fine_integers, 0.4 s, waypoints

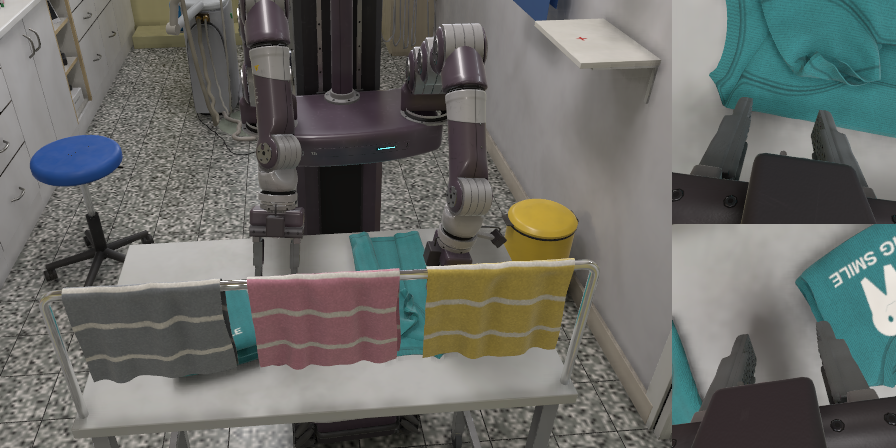R 507 -209 951, 38 -10 -92, -16 -99 4, 54. L 537 93 885, -1 -17 -99, -100 5 0, 53. Base. Camera 1435 -225 1696, -82 11 -57, 14 99 -1
50674,-20947,95136,29979,-2331,6139,5389,53688,9281,88500,20717,-21837,1713,5307,0,0,0

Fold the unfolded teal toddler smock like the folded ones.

52328,-16332,94073,30419,3149,5619,5089,54881,9184,87800,20712,-21846,1729,5307,4,0,0
